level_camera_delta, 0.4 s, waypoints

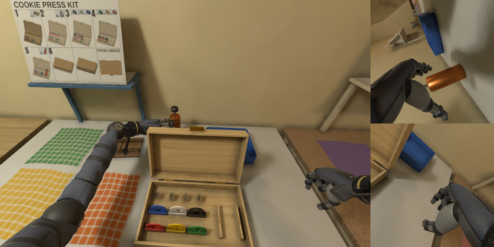R 379 454 236, 0 100 -1, 3 1 100, 27, tips 15 18 124, 15 76 125, 6 44 75, -10 40 66, -22 39 59. L -119 496 612, 26 37 89, -96 0 28, 96, tips 15 12 123, 21 -105 124, 4 -106 125, -12 -106 122, -28 -103 103. Base. Head 1 38. Camera 607, 0 62 79, 100 0 0

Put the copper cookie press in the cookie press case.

R500501500500500500499t500500500i500499500m500500500r500500500l500500500 L500532500t500500500i500501500m500500500r500501500l500498499
